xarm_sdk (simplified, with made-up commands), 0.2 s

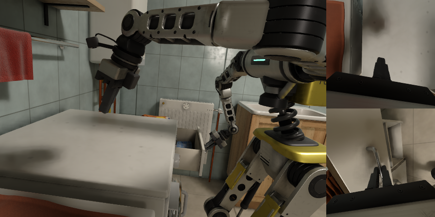R 97 -491 619, 70 -12 -70, -69 11 -71, 10. L 590 183 1001, 37 -14 -92, -36 -93 -1, 0. Base. Camera 486 688 1120, -8 -97 -22, -99 7 8
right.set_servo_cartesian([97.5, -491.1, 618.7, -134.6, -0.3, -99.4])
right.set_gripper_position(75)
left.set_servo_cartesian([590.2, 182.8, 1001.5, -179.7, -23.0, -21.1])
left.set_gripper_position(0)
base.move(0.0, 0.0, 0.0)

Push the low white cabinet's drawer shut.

right.set_servo_cartesian([124.4, -494.9, 618.6, -134.1, -0.4, -99.3])
right.set_gripper_position(0)
left.set_servo_cartesian([590.3, 182.8, 1001.4, -179.7, -23.0, -21.1])
left.set_gripper_position(2)
base.move(0.0, 0.1, 0.0)
